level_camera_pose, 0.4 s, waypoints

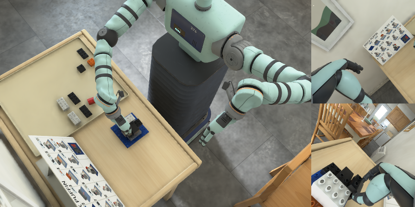R -37 1374 554, 3 100 2, 65 -1 -76, 16, tips 13 18 104, 12 57 105, 5 38 53. L 260 1035 417, 0 100 0, 72 0 69, 81, tips 13 10 103, 18 -89 104, 3 -90 105. Base. Camera 2324, 6 89 45, 100 -7 0
R491843389503600502565499424016t500500500i500500500m500500500 L565759354500600500572500569081t500500500i500500500m500500500 B500500500

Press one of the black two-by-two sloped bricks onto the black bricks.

R491846389503600502565500424001t501516496i502485495
